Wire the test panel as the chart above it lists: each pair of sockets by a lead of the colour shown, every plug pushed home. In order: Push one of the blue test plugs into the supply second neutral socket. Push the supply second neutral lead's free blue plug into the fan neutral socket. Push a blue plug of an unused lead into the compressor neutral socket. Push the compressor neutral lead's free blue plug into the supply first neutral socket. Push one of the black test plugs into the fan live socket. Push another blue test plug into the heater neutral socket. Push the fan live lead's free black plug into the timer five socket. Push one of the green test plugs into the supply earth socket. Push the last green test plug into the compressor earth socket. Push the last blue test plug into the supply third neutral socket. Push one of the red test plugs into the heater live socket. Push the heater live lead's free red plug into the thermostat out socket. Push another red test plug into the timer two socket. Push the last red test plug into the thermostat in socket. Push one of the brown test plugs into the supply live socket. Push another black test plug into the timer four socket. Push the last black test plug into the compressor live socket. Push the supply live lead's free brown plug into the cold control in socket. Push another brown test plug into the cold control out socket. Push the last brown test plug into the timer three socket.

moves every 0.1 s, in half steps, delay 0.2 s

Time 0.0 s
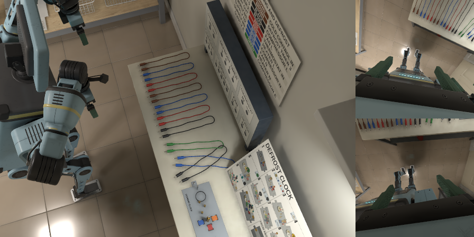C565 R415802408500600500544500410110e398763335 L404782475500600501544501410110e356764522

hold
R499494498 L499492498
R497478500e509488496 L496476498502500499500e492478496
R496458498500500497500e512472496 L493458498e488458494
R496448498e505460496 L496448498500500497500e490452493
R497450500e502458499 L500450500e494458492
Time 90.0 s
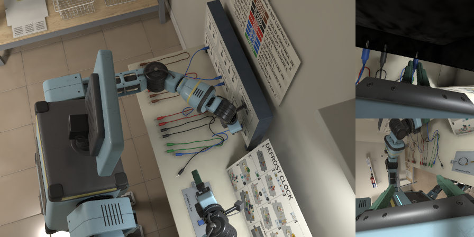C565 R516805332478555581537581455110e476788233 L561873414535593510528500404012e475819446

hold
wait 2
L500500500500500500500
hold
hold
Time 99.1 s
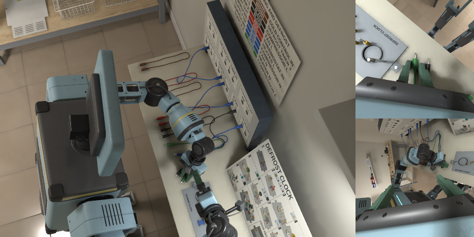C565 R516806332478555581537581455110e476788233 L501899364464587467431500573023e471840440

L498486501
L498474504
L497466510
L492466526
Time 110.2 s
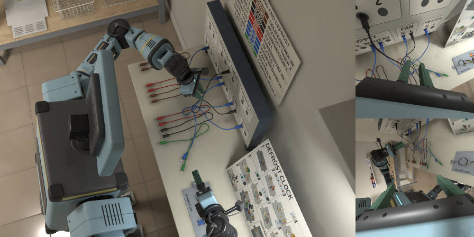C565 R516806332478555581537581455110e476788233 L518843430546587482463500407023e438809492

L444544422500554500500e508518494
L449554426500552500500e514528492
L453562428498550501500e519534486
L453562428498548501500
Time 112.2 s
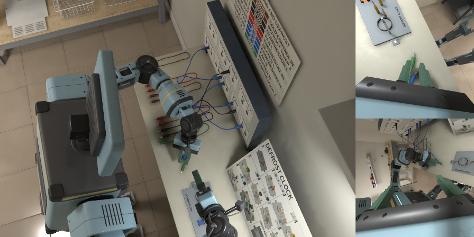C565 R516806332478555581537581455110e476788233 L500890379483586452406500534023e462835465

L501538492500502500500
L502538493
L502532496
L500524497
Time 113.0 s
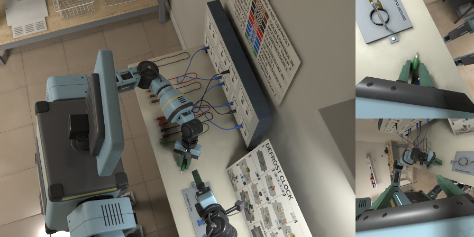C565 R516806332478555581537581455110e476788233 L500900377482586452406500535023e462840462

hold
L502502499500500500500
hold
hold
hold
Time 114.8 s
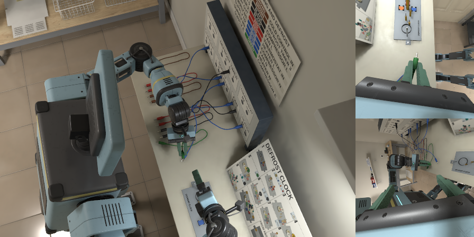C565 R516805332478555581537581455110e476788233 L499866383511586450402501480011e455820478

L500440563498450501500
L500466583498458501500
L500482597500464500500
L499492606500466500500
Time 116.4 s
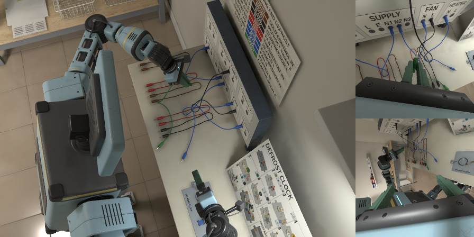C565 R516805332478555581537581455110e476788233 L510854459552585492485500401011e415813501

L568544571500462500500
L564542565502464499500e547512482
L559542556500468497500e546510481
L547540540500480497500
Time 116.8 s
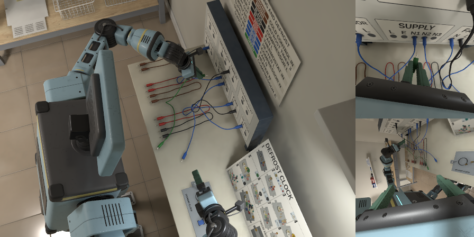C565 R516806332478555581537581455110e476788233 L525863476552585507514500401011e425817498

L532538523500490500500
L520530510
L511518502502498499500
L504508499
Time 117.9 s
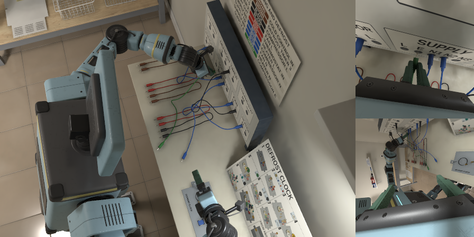C565 R516806332478555581537581455110e476788233 L534874484552584515528500404011e432821495

L492500496499500506500
L494500495
L495500496500500503500
hold
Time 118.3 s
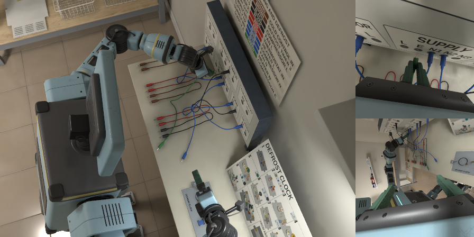C565 R516806332478555581537581455110e476788233 L533873483550586515528500404011e432820495

hold
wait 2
L503500500
L507500502
L507500502
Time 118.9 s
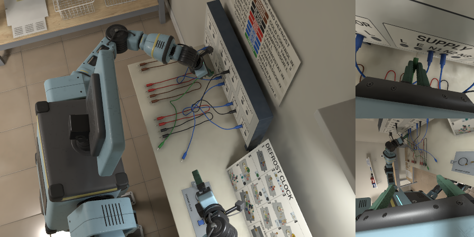C565 R516806332478555581537581455110e476788233 L533873483549586515528500404011e432820495

L507500502
L508498501
L510500503
L511500504
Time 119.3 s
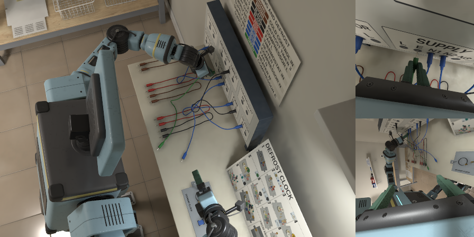C565 R516806332478555581537581455110e476788233 L534873483549586514528500404011e433820494

L511500502
L511500502
L512500503
L515500504
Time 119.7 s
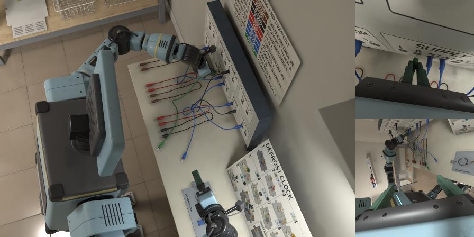C565 R516805332478555581537581455110e476788233 L536873484548586515528501404011e435820493

L515500504
L518502504
L520502503
L521502504
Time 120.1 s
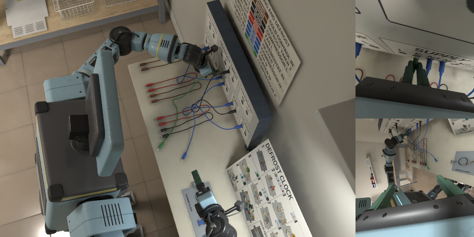C565 R516805332478555581537581455110e476788233 L538873484548587514528501404012e437821492

L521502504
L525502506
L528502507
L506504501500500497500
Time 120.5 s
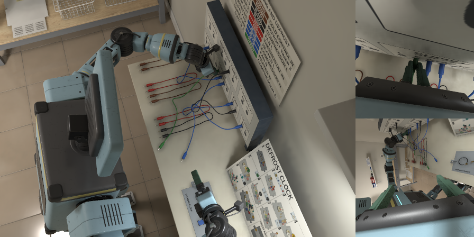C565 R515805332478555581537581455110e476788233 L539873485547587514528501404011e439821491

hold
hold
hold
hold
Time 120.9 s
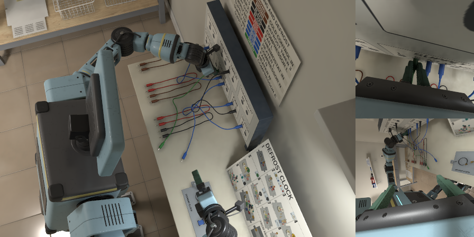C565 R516805332478555581537581455110e476788233 L539873485547587514528501404011e438821491

hold
L503502500500500500500
hold
hold
hold
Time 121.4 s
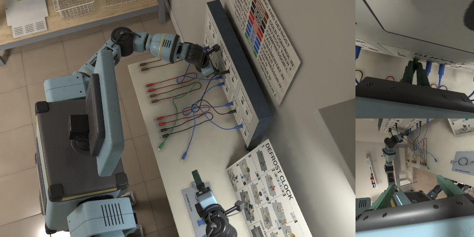C565 R516806332478555581537581455110e476788233 L539873485547587515528501404011e438821491

L500500500
hold
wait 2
L500500500500500500512
hold
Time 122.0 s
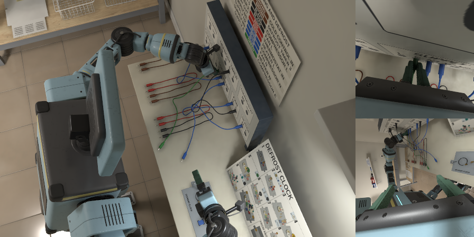C565 R516805332478555581537581455110e476788233 L539873485547587514528501404011e438821491

hold
hold
hold
L496496498500500497500
L486490495499502496500
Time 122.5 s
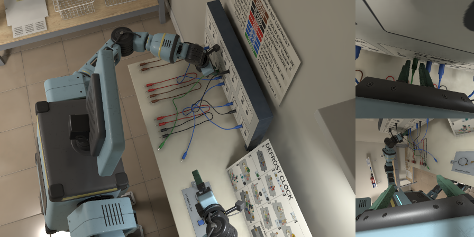C565 R516805332478555581537581455110e476788233 L539873485547587514528501404023e438821491

L469484488500504497500
L453480478502510499500
L440490463500524500500
L432510446500538500500
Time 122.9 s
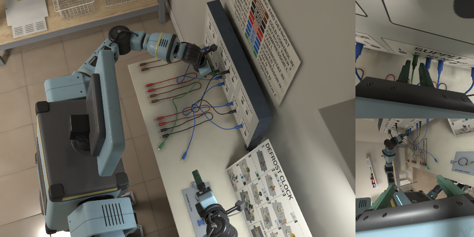C565 R516806332478555581537581455110e476788233 L533870482550586513524501403023e431820495

L429526436500548500500
L427534430498556501500e446502518
L424536425498560501500e451500514
L425536424500560500500e458502511
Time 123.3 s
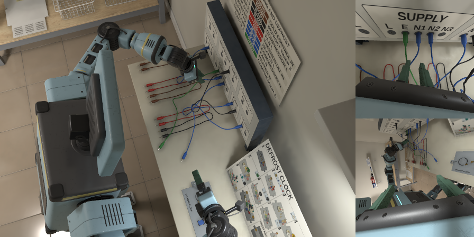C565 R516806332478555581537581455110e476788233 L519873470551586498495500400023e419821500

L425538424500560500500
L425538424500560500500
L426536425501562502500
L431530424501566502500
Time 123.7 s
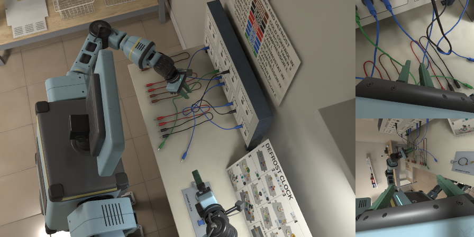C565 R516806332478555581537581455110e476788233 L503881453545586475452500412023e410822502

L436526421500572500500
L440524420500576500500
L442522419501576502500
L442522419501576502500e552514483
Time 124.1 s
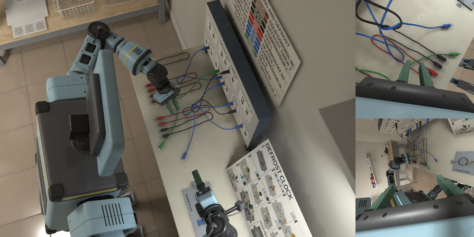C565 R516805332478555581537581455110e476788233 L488887435527586457414500448023e412825501

L443522420501578502500
L451518424500578500500
L469514428500574500500
L492510439500570500500
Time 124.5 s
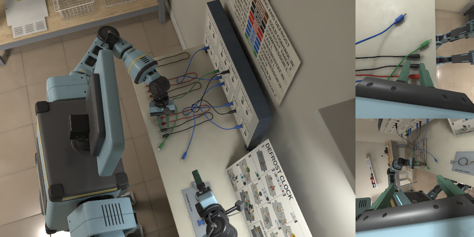C565 R516805332478555581537581455110e476788233 L475892417497587450400500505023e425829496

L509506456500554500500e578508454
L516502471500536500500
L512498486500518500500
L505498496500506500500
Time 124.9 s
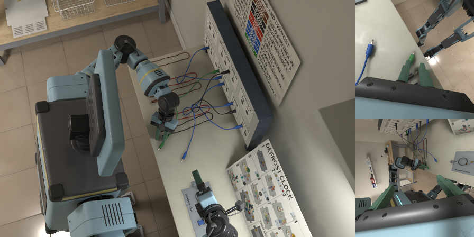C565 R516806332478555581537581455110e476788233 L474894405475586456413500549023e441832487

hold
hold
hold
L496508495502506499500
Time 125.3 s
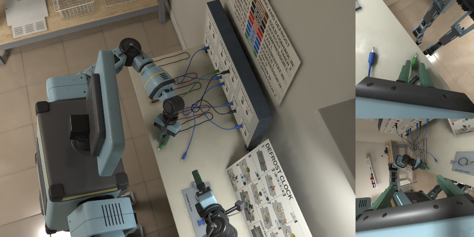C565 R516805332478555581537581455110e476788233 L475894404472586458416499554023e443832486

L492516493503512498500
L492522493503510498500
L496526495502506499500
L498522497
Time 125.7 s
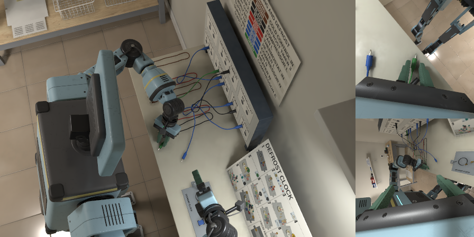C565 R516806332478555581537581455110e476788233 L474897403471587461419500559023e444833484

L499516498
hold
hold
hold
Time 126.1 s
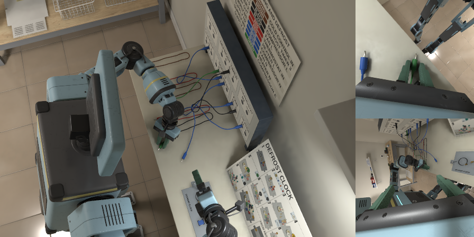C565 R516805332478555581537581455110e476788233 L474900403471587461420500560023e445835483

L500504500500500500477
L500502500
hold
hold
hold
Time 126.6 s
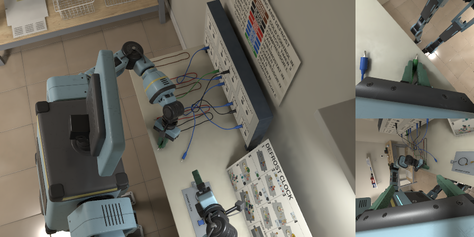C565 R516806332478555581537581455110e476788233 L474900403471587461420500560012e444835484

hold
hold
L500492500
L500480503500498500500
L498458511500492500500
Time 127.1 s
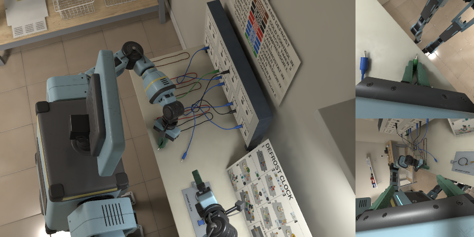C565 R516806332478555581537581455110e476788233 L474900403471587461420500560011e444835484

L497442522500482500500
L494434542500468500500e448458547
L493430560500458500500e426452555
L492428569498452501500e411454554
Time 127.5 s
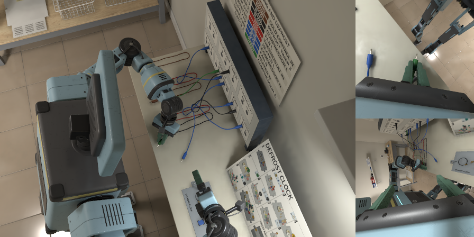C565 R516805332478555581537581455110e476788233 L474890406475588459414500551011e438828490

L491426572498450501500
L491426572500448500500
L493428570500448500500
L491428572500448500500
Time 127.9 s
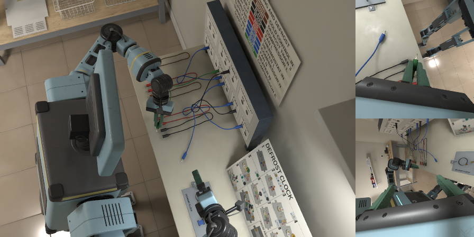C565 R516805332478555581537581455110e476788233 L472873422492587452401500516011e416819500

L491426572498450501500
L492426573498450501500
L494430575501450502500
L499440578501454502500
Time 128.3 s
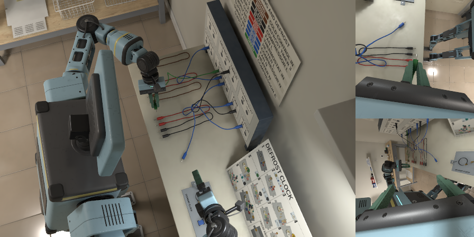C565 R516805332478555581537581455110e476788233 L470857438512587452403500476011e395812503

L507450582500460500500
L519466588500470500500
L528480597500478500500
L533488600500482500500
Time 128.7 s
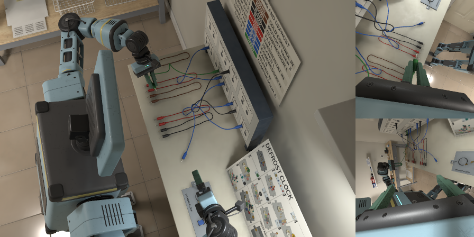C565 R516805332478555581537581455110e476788233 L470844455526587459416500446011e384810503

L534490599500484500500
L535492596500484500500
L538496597502480499500
L547508590502470499500
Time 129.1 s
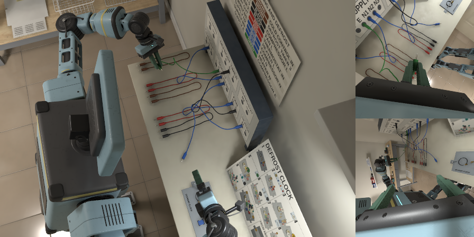C565 R516806332478555581537581455110e476788233 L476841478531587462424499435011e385810503

L556524578500460500500
L566538568500452500500e532498503
L574548565502444499500e538500501
L577550562502440499500
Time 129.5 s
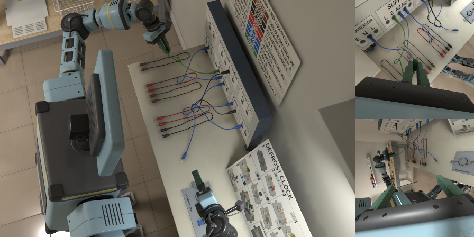C565 R516806332478555581537581455110e476788233 L487845497540587471443499418011e391810503

L576554561500440500500
L576554561500440500500
L574554559502440499500
L571552554502444499500
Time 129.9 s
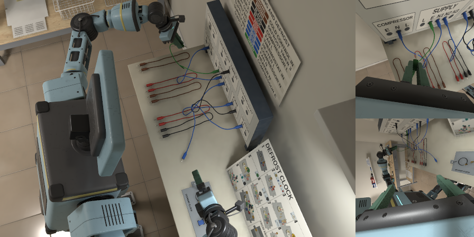C565 R516805332478555581537581455110e476788233 L503856511548588491484499401011e403813503

L563552548500452500500
L551548534500468500500
L534544519502482499500
L522530509502492499500
